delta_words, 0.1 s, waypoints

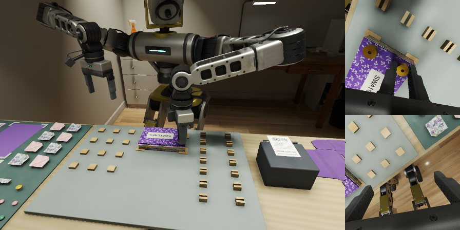R -271 285 681, 0 100 0, -85 0 53, 110. L 22 392 532, 0 100 0, 19 0 -98, 20. Base. Camera 445, -1 49 87, 100 2 0

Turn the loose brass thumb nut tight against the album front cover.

R left 1 tipaway 0 L up 1 tipaway 0 open 10 B500500500
